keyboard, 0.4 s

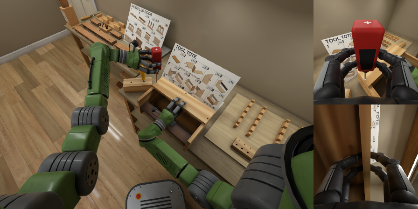R 127 617 420, 68 -6 73, -4 -100 -5, 9, tips 18 -12 146, 18 13 146, -18 13 146, -18 -12 146. L 0 469 555, 94 32 13, 13 0 -99, 35, tips 19 25 146, 18 -25 145, -18 -24 144, -18 26 146. Base. Camera 1560, 0 83 55, 100 0 0

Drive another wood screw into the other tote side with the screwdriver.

R> d1 r1 w2 q1 x9 L> x15
